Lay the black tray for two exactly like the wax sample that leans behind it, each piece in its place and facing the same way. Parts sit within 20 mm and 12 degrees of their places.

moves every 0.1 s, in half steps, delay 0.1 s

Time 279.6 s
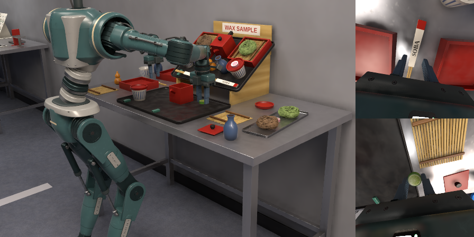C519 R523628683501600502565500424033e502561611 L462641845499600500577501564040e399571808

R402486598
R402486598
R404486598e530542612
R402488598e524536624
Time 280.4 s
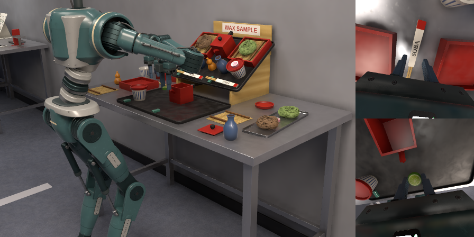C519 R482622724500600501565501424033e513578655 L462641845499600500577501564040e399571808

R402494598e472490638
R404500596e460494629
R411504585
R423506575
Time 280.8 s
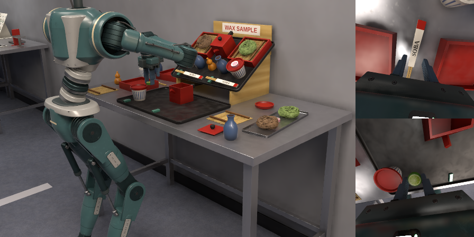C519 R461621744500600501565501424033e506578684 L462641845499600500577501564040e399571808

R443506557
R461506539
R480504520
hold
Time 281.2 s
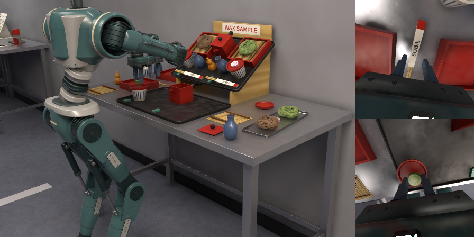C519 R449622756500600501565501424033e497579699 L462641845499600500577501564040e399571808

hold
hold
R502508498 L496510498
R506516498500500502500 L494522496498500502500
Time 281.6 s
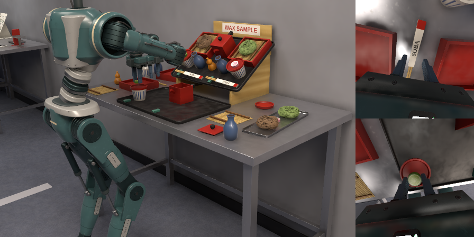C519 R448622757500600501565501424033e496579700 L462641845499600500577501564040e399571808

R506522498 L496530496
R502524500 L500530498
R498522500 L500526500
R498518500498500500512 L500522502502500500474
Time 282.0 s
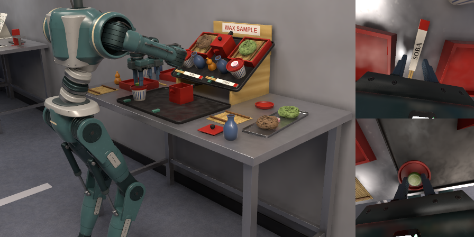C519 R449627757499600501565502424033e497581699 L461647845498600499577502564040e400574807

L500512500
R500502500500500500500
R500500500
hold
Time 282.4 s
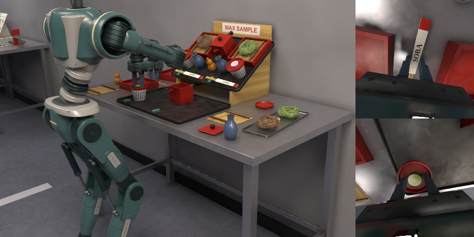C519 R448629757499600501565501424045e496582699 L461649845498600500577502564020e401575806

hold
L500502502500500500494
hold
L500502500
hold
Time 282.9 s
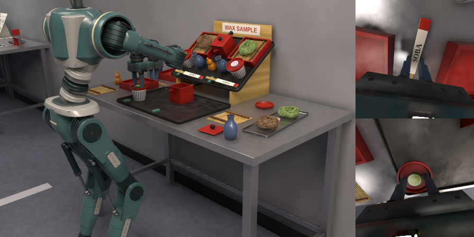C519 R448629757499600501565501424045e496582699 L461649845498600500577502564019e401575806

hold
hold
hold
R500480500 L500488500
R504462498 L500474500e490482512
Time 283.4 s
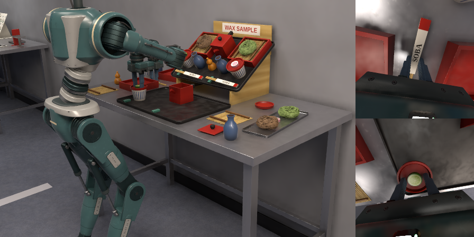C519 R448629757499600501565501424045e496582699 L461649845498600500577502564019e401575806

R518460494500496500500 L500464500
R536470483500492500500 L500462496498502500500
R562474473500486500500 L504450480498510500500
R583476461500480500500 L507440458498520500500
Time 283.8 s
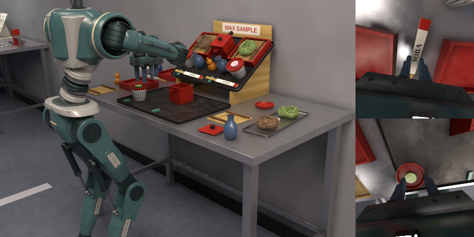C519 R454621755499600501568502426045e499579697 L461641844498600500578502563019e398571809

R603476452500474500500 L511442422500538500500
R617476446500472500500 L512452394498552500500
R623478444500470500500 L512460378498562500500
R623478444500470498500 L510464376496566500500e492486506
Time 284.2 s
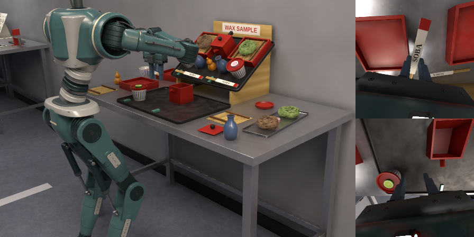C519 R479615743499600502582502443045e512572675 L464629824499600500595501532019e391568813

R621480444498470498500 L508468374496568500500
R621482444498472500500 L506470374496570502500
R625484444500472500500 L504478372498576502500
R625484444500470500500 L502486372498580502500
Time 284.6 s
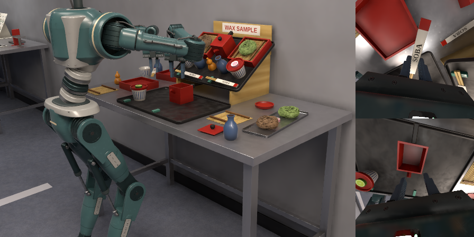C519 R501612733499600501591502458045e515568661 L466623801498600499599501488019e391566813

R623486442500470498500 L498492376496580502500
R623488444500470498500 L496496382496580502500e536498483
R625490444500470498500 L492498390498580502500e538496481
R623490444500470500500 L488500394498580502500e540496479
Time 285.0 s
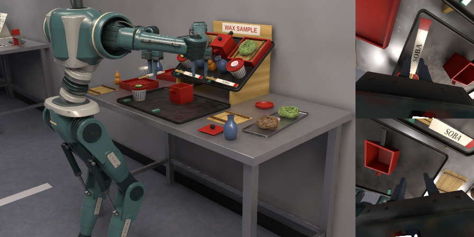C519 R527609721499600502598501479045e516563647 L465621776497600498576501435019e398566810

R611492448500472500500 L484502402498580502500
R595494456500476498500 L481502408498580502500
R571494467500482498500 L477502416498580502500
R550494477500486498500 L475504420498580502500
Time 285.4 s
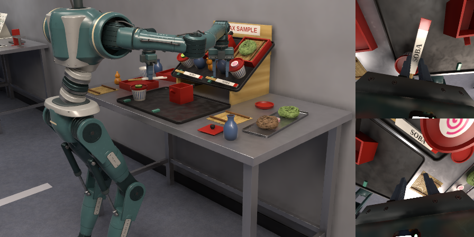C519 R551607710499600502600501498045e516560643 L461621753495600500521501402019e408566804

R526496490 L471508426500580502500
R510498498 L467514433500580502500e532496475
L465520441500578502500
L463528449500578504500
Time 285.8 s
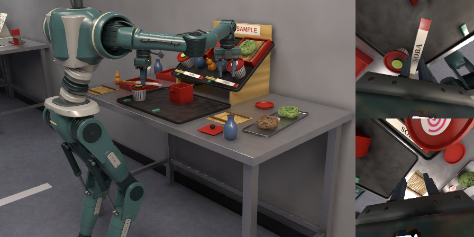C519 R554607708499600502600501501045e516560643 L455623739495600503464501407019e414566799

L463548457500570504500
L467564467500560502500
L476562478500542500500
L484546488500526500500
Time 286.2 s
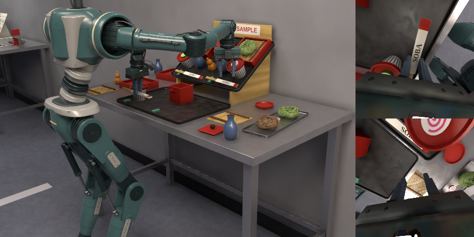C519 R554607708499600502600500501045e516560643 L448634731495600505428500431019e417571795

L492526494500512500500
hold
hold
hold
L502518502498498500500
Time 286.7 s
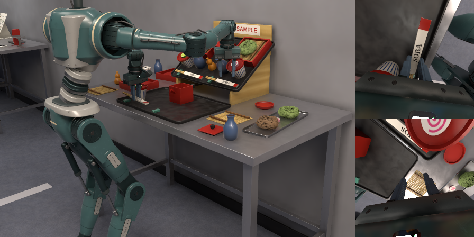C519 R554607708500600502600500501045e516560643 L447638731496600506424500435019e417573795

L502536502
L500536502
L500522500498500500510
L500510500498500500509
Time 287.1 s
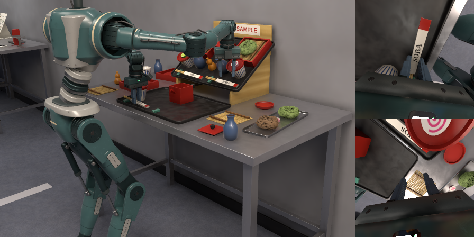C519 R554607708499600502600500501045e516560643 L447643731496600505424500434019e416575795

hold
hold
hold
hold
L500464500
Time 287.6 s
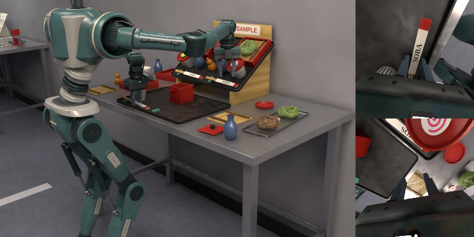C519 R554607708499600502600500501045e516560643 L447644731495600504424499434028e415576795

L500426502
L492404516502502500500
L481404538e481440536
L463426575504502502500e447442559
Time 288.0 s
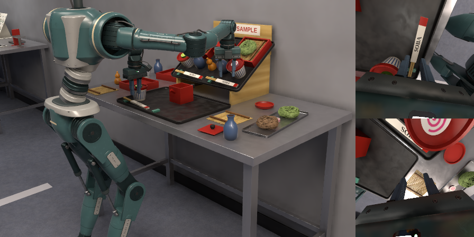C519 R554607708499600502600501501045e516560643 L446627735496600505424500435028e414567799

L448454603504502504500
L438476619504502506500
L434486621506502506500
L434488621506504506500
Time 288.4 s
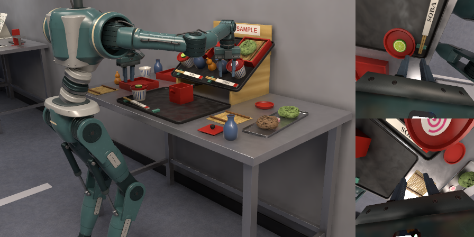C519 R554607708499600502600501501045e516560643 L436620755494600507423500436028e399561810

L432490621506504506500
L432490621506502506500
L432492619506502506500
L432492617506504504500e370478498
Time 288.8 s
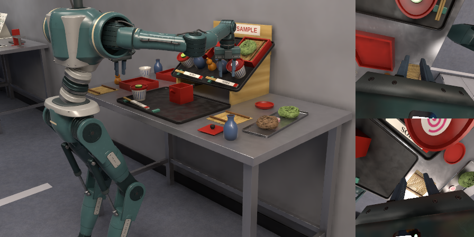C519 R554607708499600502600501501045e516560643 L422618780490599512422500438028e371556819

L430492617506504504500e372478488
L428492617506502504500
L428492617506502506500
L426492617508502506500
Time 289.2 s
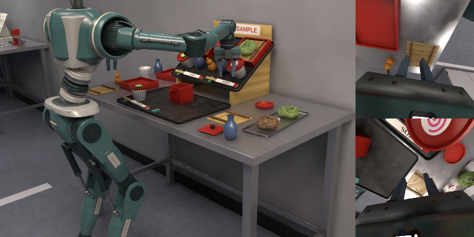C519 R554607708499600502600501501045e516560643 L406616805487598516420500439028e344552817

L426492617508504504500
L424494617506504504500
L424496615506504504500
L424496615508502504500
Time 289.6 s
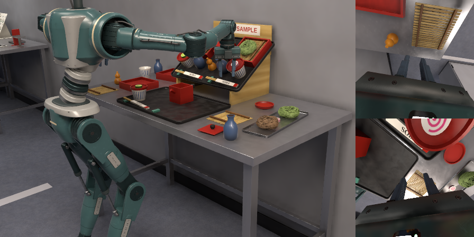C519 R554607708499600502600501501045e516560643 L388615832484596521419499442028e324552808

L424496613508502504500
L422496613506504506500
L422496613506504506500
L422496613508504504500
